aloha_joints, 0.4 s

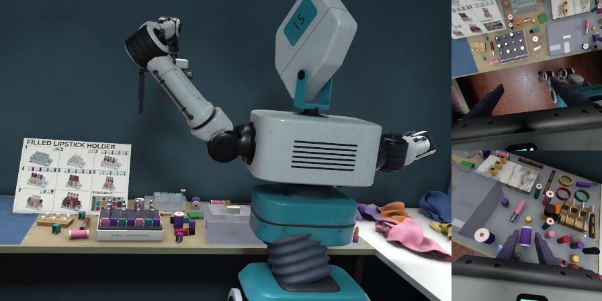R joints 93 51 -125 134 28 -59 90, 428 -159 854, 55 17 -82, 29 -96 0, 44. L joints 13 136 9 100 140 -101 14, 306 399 1242, 0 0 -100, 0 -100 0, 128. Torso joints 377. Base. Camera -1090 427 1390, 97 -17 -18, -15 -98 9
[0.224, 2.374, 0.157, 1.742, 2.438, -1.771, 0.238, 1.00, 1.617, 0.883, -2.189, 2.338, 0.484, -1.036, 1.569, 0.34, 0.377, 0.000, 0.000, 0.000]

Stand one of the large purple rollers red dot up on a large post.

[0.225, 2.374, 0.157, 1.742, 2.438, -1.772, 0.238, 1.00, 1.524, 0.848, -2.189, 2.273, 0.400, -1.033, 1.604, 0.34, 0.377, 0.000, 0.000, 0.000]
